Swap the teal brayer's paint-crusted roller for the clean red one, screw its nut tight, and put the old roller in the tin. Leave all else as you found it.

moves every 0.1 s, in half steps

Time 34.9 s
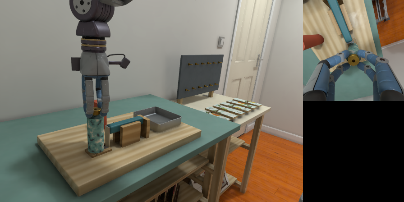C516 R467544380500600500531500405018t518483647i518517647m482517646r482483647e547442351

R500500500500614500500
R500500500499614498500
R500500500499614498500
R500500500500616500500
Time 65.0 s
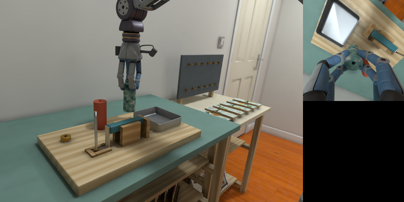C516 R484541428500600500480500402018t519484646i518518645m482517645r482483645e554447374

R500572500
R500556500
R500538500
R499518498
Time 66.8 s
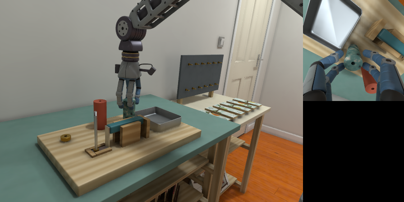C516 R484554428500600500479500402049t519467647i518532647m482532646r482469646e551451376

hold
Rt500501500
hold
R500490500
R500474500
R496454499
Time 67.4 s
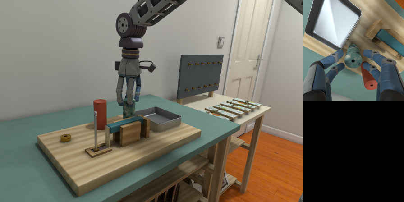C516 R484550428500600500479500402048t518468647i518532647m482532647r482468646e552450376

R489436497
R463442487
R429472476
R410500469
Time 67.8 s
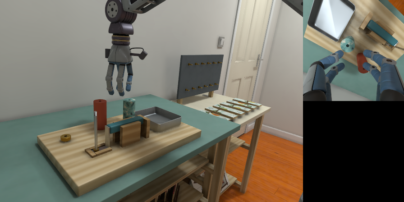C516 R474541425500600500479500402048t518468647i518532647m482532647r482468646e549451373

R415506470
R433506475
R451506482
R470502490
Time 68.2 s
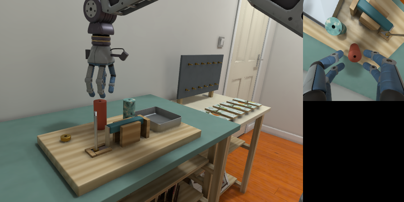C516 R461542420500600500479500402048t518468647i518532647m482532647r482468646e540461372

R486500496
hold
R500502500
hold
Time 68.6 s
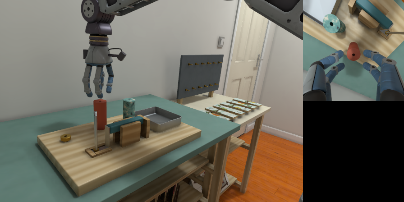C516 R460543420500600500479500402048t518468647i518532647m482532647r482468646e539462372

hold
hold
R500510500t500504500i500497500m500497500r500503500
R500522500t500505500i500495500m500495500r500505500
R500532500t500505500i500495500m500495500
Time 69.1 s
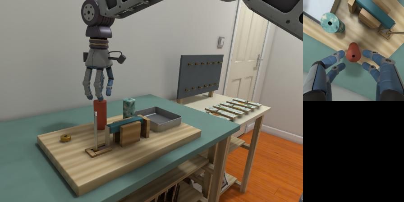C516 R460546420500600500479500402041t518472647i518529647m482529647r482471646e539463372

R502534499t500505500i500495500m500495500r500505500
R502534499t500505500i500495500m500495500r500505500
R500528500t500505500i500495500m500495500r500505500
R498520501t500505500i500495500m500495500r500505500
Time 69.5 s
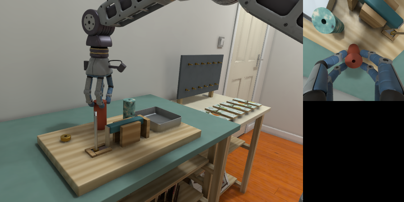C516 R460552420500600500479500402029t518478647i518523647m482523647r482477646e538464373

R500514500t500505500i500495500m500495500r500505500
Rt500499500i500495500m500495500r500504500
R500506500i500501500m500501500r500505500
Rt500502499i500498499m500498499r500501499
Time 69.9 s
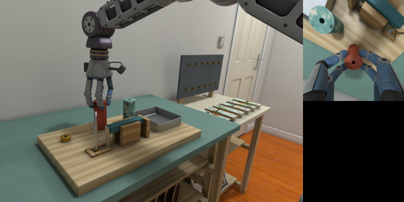C516 R460553420500600500479500402027t519478647i518521647m482522647r482480647e537465373

Rt500514495i500484494m500484494r500515494
Rt500524490i500469486m500469486r500528486
R500498500t500529486i500461478m500462479r500537479
R500480500t499527487i500462479r500536480
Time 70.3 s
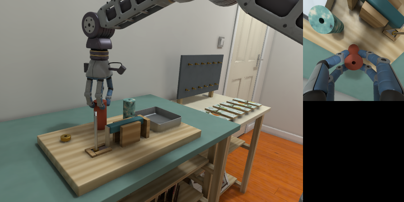C516 R460553420500600500479500402019t519483646i518519646m482518645r482483645e537465373

R500458500m500464480
R501426498t499525487
R500404492
R504394470
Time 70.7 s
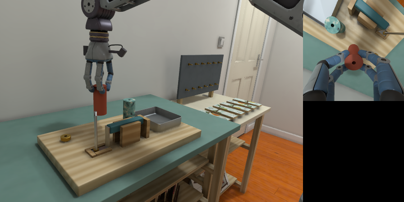C516 R460537419500600500479500402019t519484645i518519646m482518645r482483645e540460371

R508402446
R512424424
R515450413
R515468411
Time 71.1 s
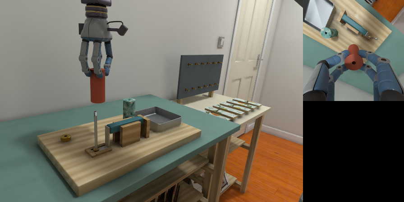C516 R463523402500600501479500402019t519484645i518519646m482518645r482483645e545448362

R513478422
R510486439
R509490456
R504494476
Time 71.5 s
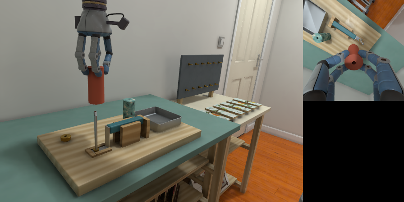C516 R465520390500600500479500402019t519484645i518519646m482518645r482483645e550440354

hold
hold
hold
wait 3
R502500485
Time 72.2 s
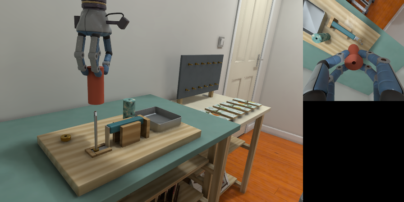C516 R465520390500600500479500402019t519484645i518519646m482518645r482483645e550440354

R504500470498500499500
R508502460
R508504460498500499500
R507508467
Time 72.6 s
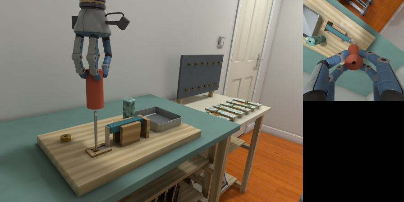C516 R466521382500600499479499402019t519484645i518519646m482518645r482483645e551438350

R503514482
R502514491
R501510496
R500508500
